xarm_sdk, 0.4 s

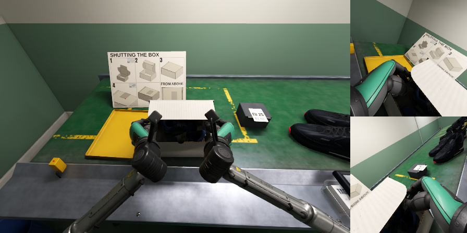R 510 -107 151, 82 34 -46, 38 -93 0, 2, tips 17 38 125, 21 57 126, 5 53 125, -13 56 120, -28 51 109. L 506 98 147, 82 -32 -47, -37 -93 -1, 3, tips 17 -40 124, 23 -61 128, 3 -54 125, -12 -55 121, -28 -51 109. Base. Head 2 35. Camera 138 3 513, 75 3 -66, 3 -100 0
right.set_servo_cartesian([510.0, -107.1, 151.4, 179.7, -62.3, 22.5])
right.set_gripper_position(14)
right.move_thumb(17.2, 38.3, 124.5)
right.move_index(21.3, 57.0, 126.1)
right.move_middle(4.5, 52.7, 124.7)
right.move_ring(-12.6, 55.5, 120.2)
right.move_little(-27.7, 51.2, 109.3)
left.set_servo_cartesian([506.5, 97.9, 147.2, -179.2, -62.2, -22.2])
left.set_gripper_position(24)
left.move_thumb(17.1, -39.7, 124.0)
left.move_index(23.4, -60.8, 127.8)
left.move_middle(3.5, -54.1, 124.6)
left.move_ring(-12.5, -55.0, 120.7)
left.move_little(-27.9, -50.9, 109.2)
base.move(0.0, 0.0, 0.0)
head.move(2.0, 35.0)

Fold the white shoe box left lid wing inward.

right.set_servo_cartesian([482.5, -123.6, 167.5, 174.2, -60.9, 28.7])
right.set_gripper_position(71)
right.move_thumb(16.8, 33.0, 124.4)
right.move_index(21.3, 62.9, 125.3)
right.move_middle(4.5, 59.7, 124.8)
right.move_ring(-12.6, 62.2, 120.2)
right.move_little(-27.7, 57.8, 109.3)
left.set_servo_cartesian([482.4, 111.7, 168.9, -176.1, -60.6, -26.8])
left.set_gripper_position(70)
left.move_thumb(16.6, -35.2, 123.9)
left.move_index(23.5, -66.3, 126.6)
left.move_middle(3.1, -59.8, 124.5)
left.move_ring(-12.5, -61.6, 120.7)
left.move_little(-27.9, -57.5, 109.2)
